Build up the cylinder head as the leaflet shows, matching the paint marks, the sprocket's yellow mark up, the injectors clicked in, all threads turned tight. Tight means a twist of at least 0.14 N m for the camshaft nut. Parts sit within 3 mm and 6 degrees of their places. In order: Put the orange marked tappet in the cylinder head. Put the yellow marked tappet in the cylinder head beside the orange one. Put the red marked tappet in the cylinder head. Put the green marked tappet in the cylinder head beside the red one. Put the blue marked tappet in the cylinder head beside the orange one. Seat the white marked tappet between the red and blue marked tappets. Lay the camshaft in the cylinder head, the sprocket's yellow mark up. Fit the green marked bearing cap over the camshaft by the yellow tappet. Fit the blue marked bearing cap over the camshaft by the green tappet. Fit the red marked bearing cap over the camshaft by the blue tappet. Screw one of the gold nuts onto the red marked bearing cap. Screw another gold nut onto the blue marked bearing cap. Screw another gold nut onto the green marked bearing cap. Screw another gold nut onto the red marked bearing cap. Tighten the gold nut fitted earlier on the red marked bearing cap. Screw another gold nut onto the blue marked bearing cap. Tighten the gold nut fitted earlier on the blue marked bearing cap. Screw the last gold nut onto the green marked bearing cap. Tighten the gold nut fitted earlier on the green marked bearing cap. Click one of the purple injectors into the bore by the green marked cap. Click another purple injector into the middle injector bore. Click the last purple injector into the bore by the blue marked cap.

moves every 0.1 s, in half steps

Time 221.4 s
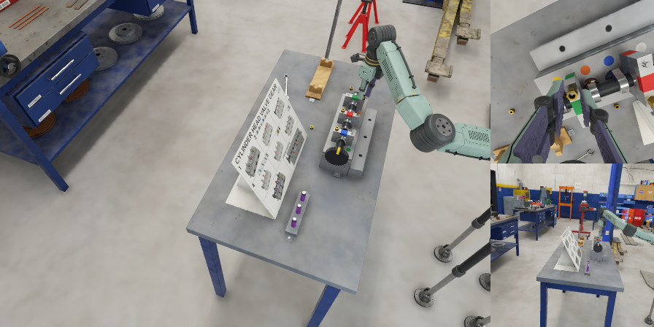C553 R608732510500600500429500429021e636700429

R501498496500384500500e508478494
R500500498500382500500
R500500498500382500500e510476494
R500500498500384500500
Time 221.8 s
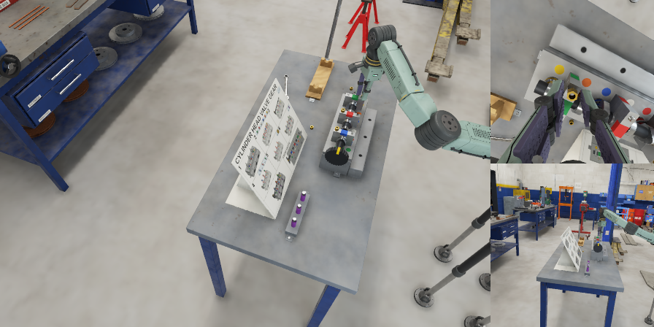C553 R608732509500600500518500402021e638695427

R500498498500384500500e512472493
R502500499500386500500
R502500499502382500500e512474493
R502500499502386500500
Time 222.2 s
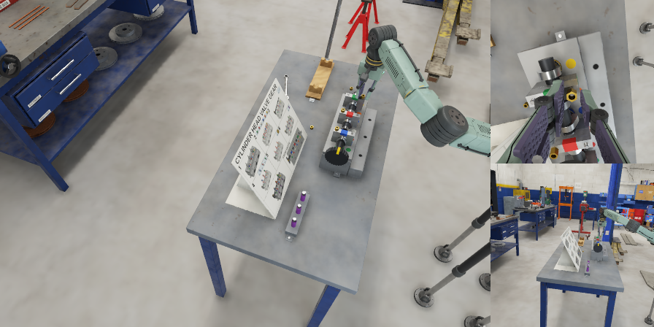C553 R609732509500600500586500449021e640690426

R502500499500384500500e502494499
R504500501500384500500
R503500503500382500500e501496502
R501500502500384500500e500500502
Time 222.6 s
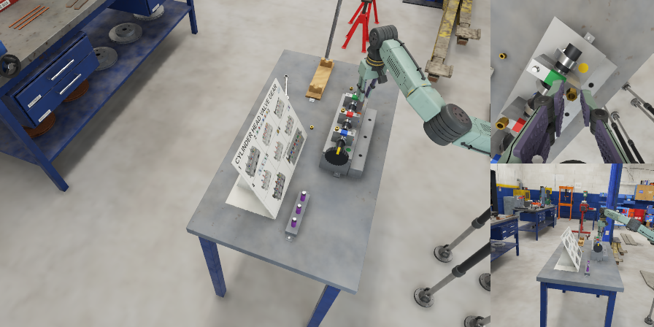C553 R609732509500600500595500533021e641688426

R501500502500384500500
R501500502500386500500e498506501
R501500502500382500500
R500502502500386500500e498506501
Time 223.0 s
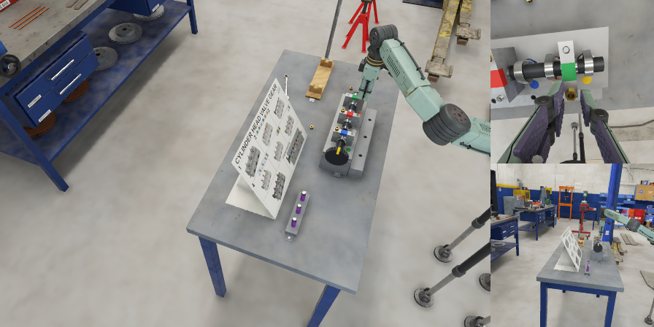C553 R609732509500600500547500588021e640689427

R500498502500382500500
R500500502502384500500e500500500
R498500501502384500500e500500500
R498500501500384500500
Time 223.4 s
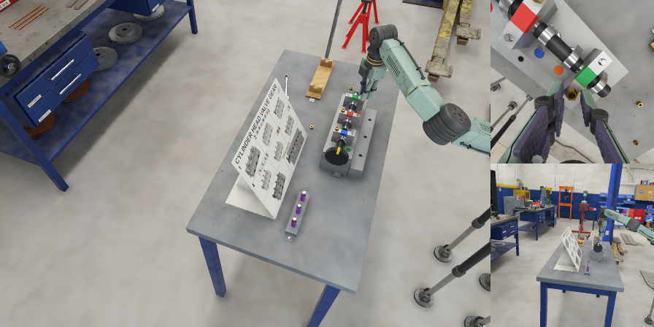C553 R609732510500600500455500589021e640689427

R498500501500402500486e501498502
R500500502500442500500
R500500500500474500500
R500500500500492500500
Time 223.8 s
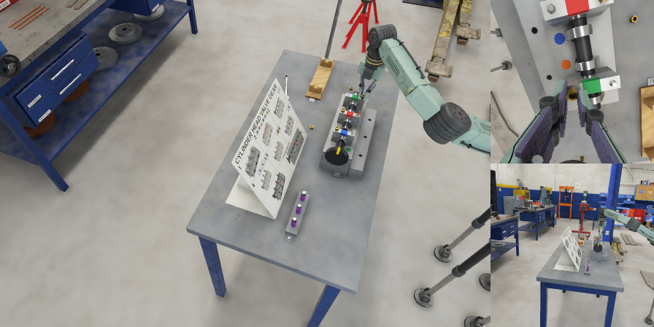C553 R609732510500600500418501558013e641688427

R500500500500524500500
R500500500500572500500
R500500500500606500500e487526501
R500500498500616500500
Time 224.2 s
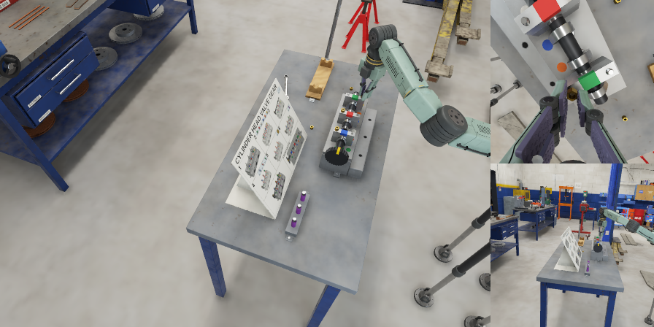C553 R609732510500600500449500586012e639692427

R500500498500622500500e489524502
R500500498500618500500
R500500498500618500500e494518501
R500500500500616500500
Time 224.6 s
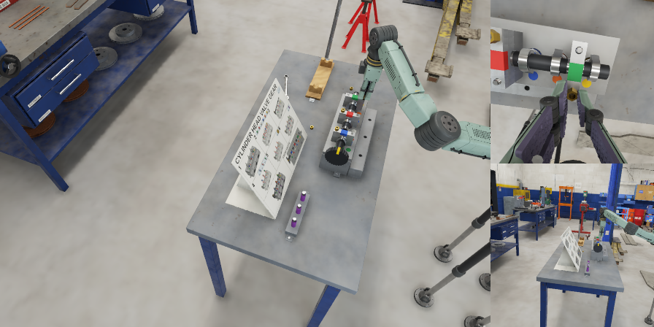C553 R609732509500600500534500594012e637697427

R498500500500620500500e493518503
R498500500500620500500e500498498
R498500500500618500500e503492497
R498500500500620500500
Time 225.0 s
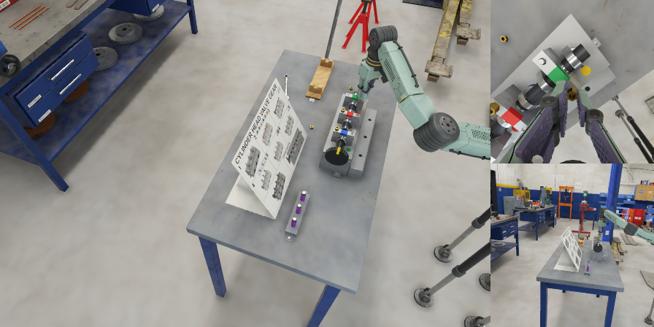C553 R609732509500600500594500534012e637698427

R498500500500618500500e498506501
R498500501500620500500e504490499
R498500501500620500500
R498500501500620500500e500502502
